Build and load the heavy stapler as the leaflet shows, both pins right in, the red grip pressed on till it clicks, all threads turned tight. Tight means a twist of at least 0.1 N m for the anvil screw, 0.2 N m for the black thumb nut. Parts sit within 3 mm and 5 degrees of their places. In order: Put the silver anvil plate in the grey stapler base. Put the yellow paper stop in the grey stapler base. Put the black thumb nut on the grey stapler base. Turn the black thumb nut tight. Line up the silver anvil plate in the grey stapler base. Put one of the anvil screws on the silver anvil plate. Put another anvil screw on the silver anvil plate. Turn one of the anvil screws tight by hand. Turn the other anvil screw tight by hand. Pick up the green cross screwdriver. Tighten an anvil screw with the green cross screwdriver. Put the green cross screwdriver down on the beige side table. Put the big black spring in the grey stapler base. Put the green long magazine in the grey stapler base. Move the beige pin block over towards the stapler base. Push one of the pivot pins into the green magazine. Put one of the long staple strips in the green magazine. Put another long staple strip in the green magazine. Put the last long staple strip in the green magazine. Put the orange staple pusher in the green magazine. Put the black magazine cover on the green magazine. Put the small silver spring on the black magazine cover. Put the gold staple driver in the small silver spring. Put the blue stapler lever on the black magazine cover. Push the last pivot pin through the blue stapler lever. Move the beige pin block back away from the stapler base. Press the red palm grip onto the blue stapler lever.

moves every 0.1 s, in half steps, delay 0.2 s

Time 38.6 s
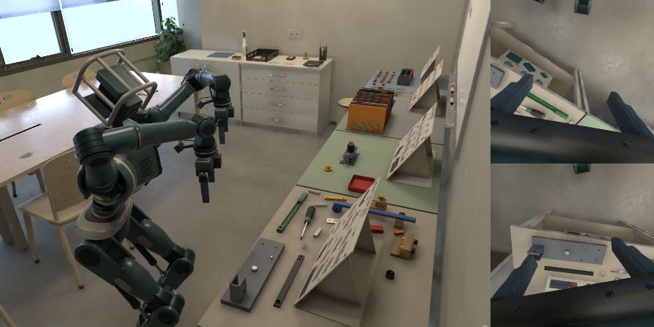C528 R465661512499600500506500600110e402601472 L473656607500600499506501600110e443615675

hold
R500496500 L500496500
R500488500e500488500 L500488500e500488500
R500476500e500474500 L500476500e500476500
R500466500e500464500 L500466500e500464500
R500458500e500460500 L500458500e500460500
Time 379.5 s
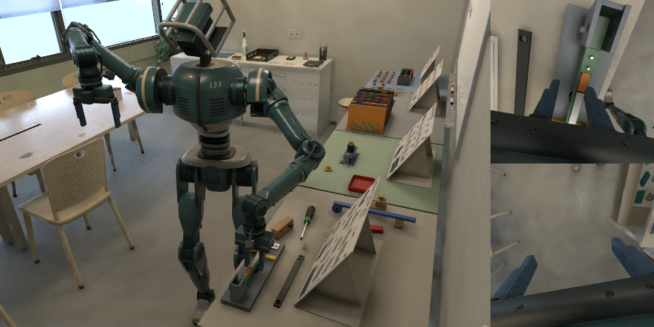C528 R379616544500600501598500481110e349556612 L498715485496600495409499541038e552648547

L575528501470502513500
L538534500485502506500
L513524498495500503500
L504510499
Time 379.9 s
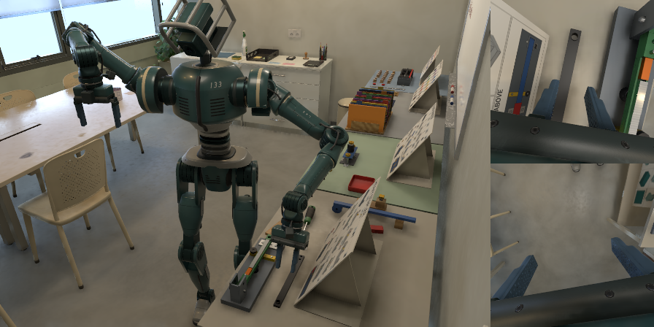C528 R380616544500600501598500481110e349556612 L524720486482592464410500543039e573644564

hold
hold
L495512490499500497500
L490524480
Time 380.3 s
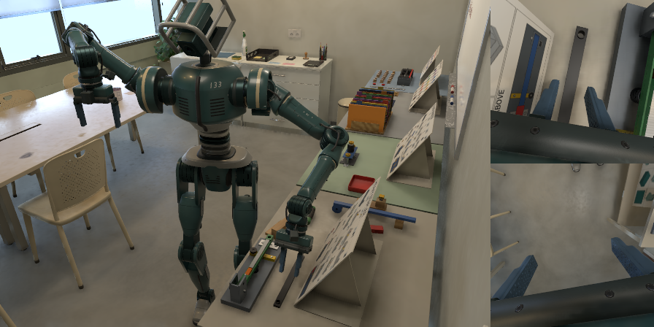C528 R379616544500600501598500481110e349556612 L525723485481591462410500543039e573644565

L491528482
L495524490
L499524496
L500522500
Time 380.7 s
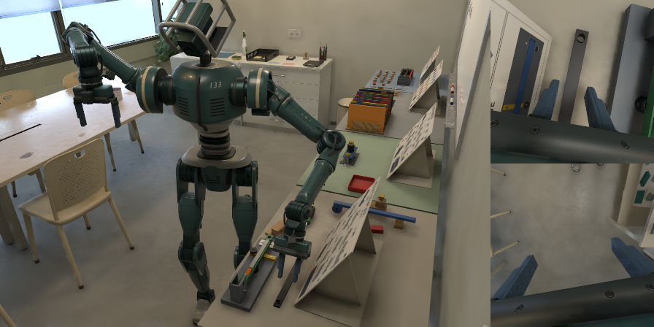C528 R379616544500600501598500481110e349556612 L524727482482591461410501543039e569648563

L502514501
L500504500
hold
L500498500500500500473
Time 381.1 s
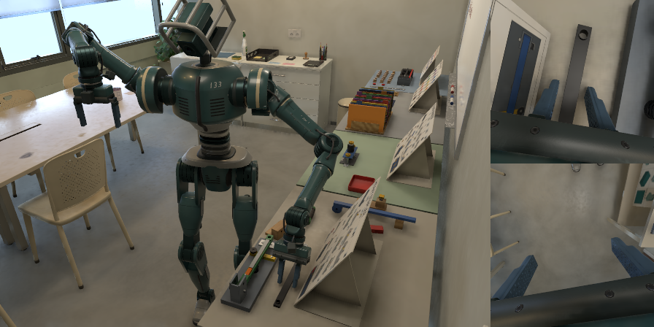C528 R379616544500600501598500481110e349556612 L524732482482591461410501543039e567650563

L500500500
hold
hold
hold
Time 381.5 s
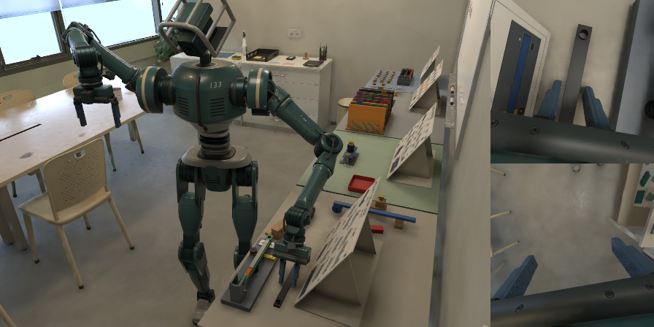C528 R379616544500600501598500481110e349556612 L524732482482591461410501543027e567650563

hold
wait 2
L499472502499504497500
L497440503501512492500
L496410507503530484500
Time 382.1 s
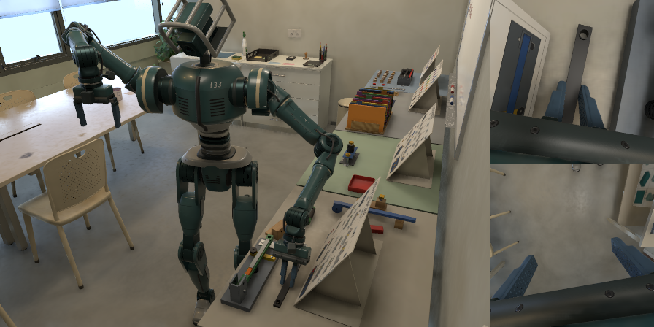C528 R379616544500600501598500481110e349556612 L524732482482591461410501543020e567650563

L491396514507548477500
L486400525509560473500
L479420531509566471500
L482452528511570472500
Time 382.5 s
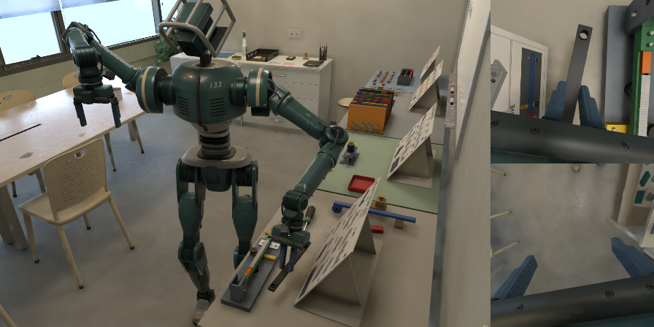C528 R379616544500600501598500481110e349556612 L523714484485593466422510561020e572641562

L484478522512572475500
L485490520514572477500
L487492521513572479500
L486492523514572483500
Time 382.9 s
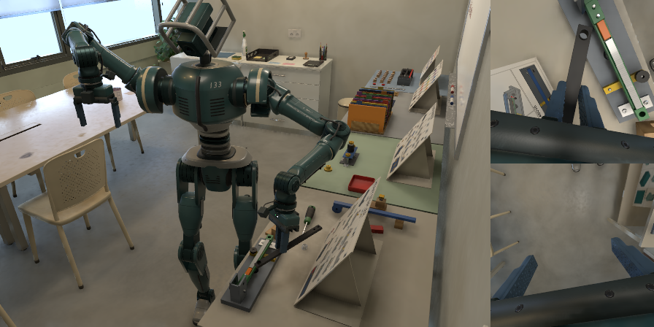C528 R379616544500600501598500481110e349556612 L519702490491598480466516593020e572636558

L486496523518572485500
L484498524519574487500
L483498526518574491500
L483498526519572494500
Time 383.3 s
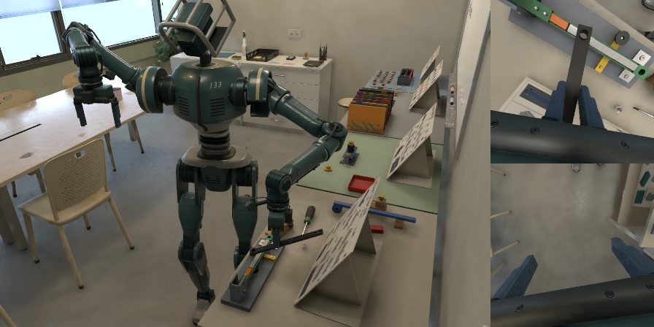C528 R379616544500600501598500481110e349556612 L516701495497600494522506597020e567636553

L486500525523572495500
L484502522523574499500
L487502521523574501500
L487500519524572504500
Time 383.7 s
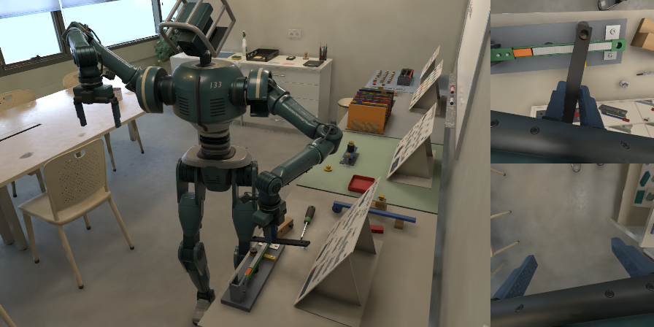C528 R379616544500600501598500481110e349556612 L512700500503600507566493575020e563636548

L487502521525570506500
L483508526527570509500
L480516529528570511500
L481526525529570514500
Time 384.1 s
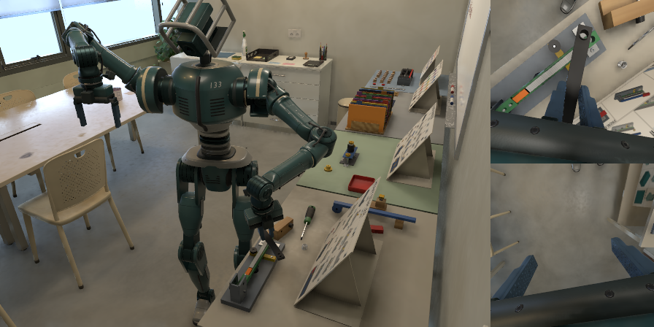C528 R379616544500600501598500481110e349556612 L509701504509597521595485527020e557636544

L487534519527564515500
L494540511518540510500
L496542505507516504500
L499528502
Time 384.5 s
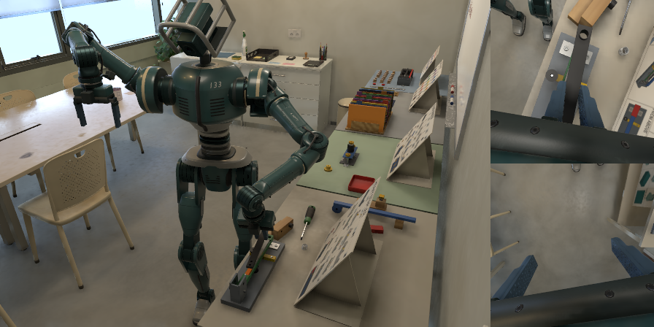C528 R379616544500600501598500481110e349556612 L505706510516592536594496467020e550639541

L500510500500502500500
hold
hold
hold
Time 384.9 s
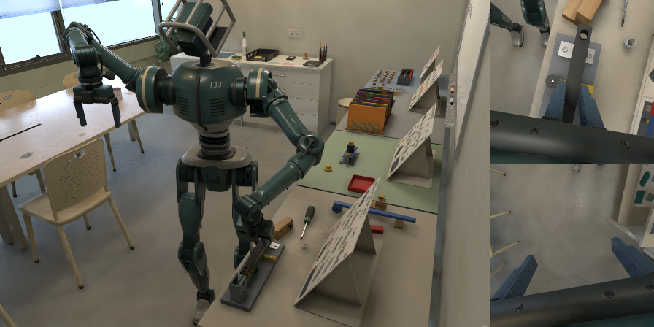C528 R379616544500600501598500481110e349556612 L505712511517591538592500460020e547642541

L501502496
L501506492499500502500
L501508492499502502500
L500508494499502502500
L500508494497502501500
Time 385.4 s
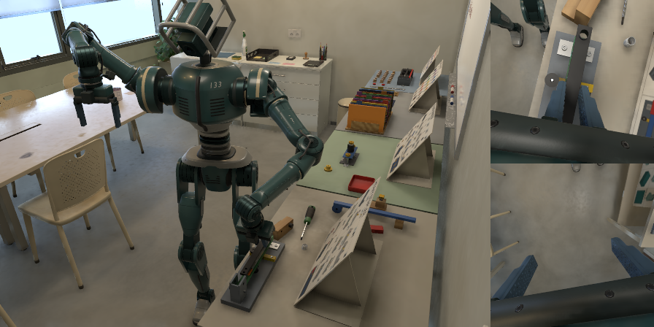C528 R379616544500600501598500481110e349556612 L505713510517591538591500459020e547642540

L499510496
L499510497
L498510499
L500512500
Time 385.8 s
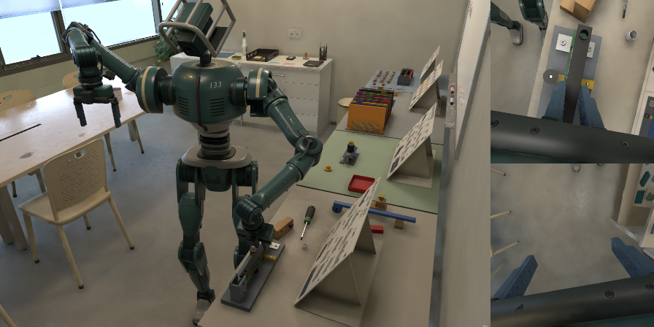C528 R379616544500600501598500481110e349556612 L505715509517591537591500458020e546642540

L502510501
hold
L500500500
hold
